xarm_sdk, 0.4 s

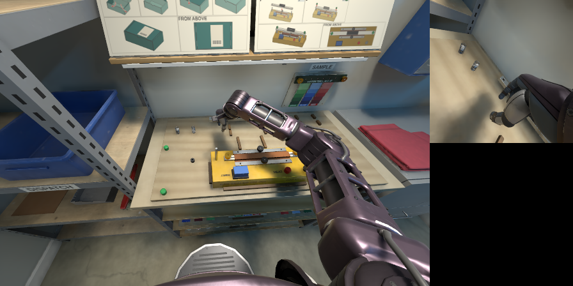R 602 -67 114, 0 0 -100, 96 29 0, 17, tips 12 18 104, 13 60 105, 5 36 62, -8 34 55, -18 33 50. Base. Camera 130 -8 545, 66 -4 -75, -7 -100 0
arm.set_servo_cartesian([601.6, -67.0, 114.1, 179.9, -0.1, 106.8])
arm.set_gripper_position(183)
arm.move_thumb(12.2, 18.3, 104.2)
arm.move_index(12.9, 60.2, 105.1)
arm.move_middle(5.4, 36.3, 62.0)
arm.move_ring(-8.3, 33.8, 55.2)
arm.move_little(-18.0, 32.9, 50.2)
base.move(0.0, 0.0, 0.0)

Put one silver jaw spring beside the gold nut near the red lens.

arm.set_servo_cartesian([651.5, 26.5, 108.9, 179.7, 0.0, 105.9])
arm.set_gripper_position(178)
arm.move_thumb(12.3, 18.3, 104.2)
arm.move_index(12.0, 61.0, 105.2)
arm.move_middle(5.3, 36.3, 62.1)
arm.move_little(-18.1, 32.9, 50.1)
